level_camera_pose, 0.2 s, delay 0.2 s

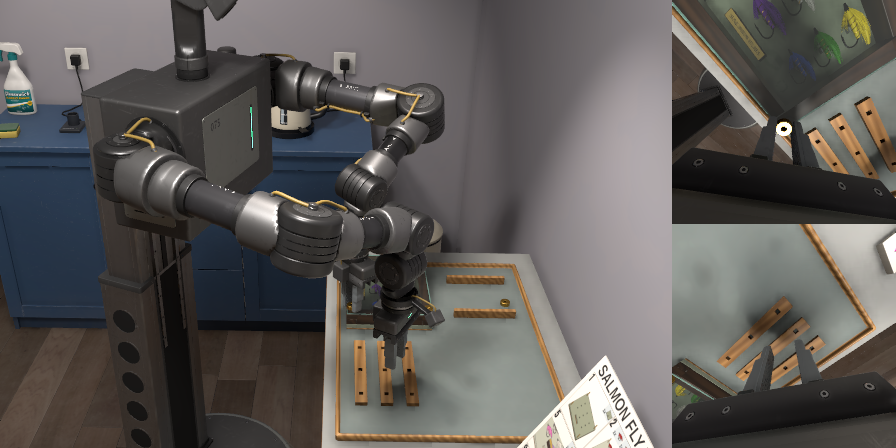R 128 937 1172, 0 100 0, -50 0 -87, 31. L 49 961 1385, 0 100 0, 64 0 -77, 21. Base. Camera 1850, 1 48 88, 100 -1 0
R532734543500600500450500413031 L512740596500600500564500423021 B500500500

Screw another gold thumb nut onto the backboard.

L512741596500600500518500402000
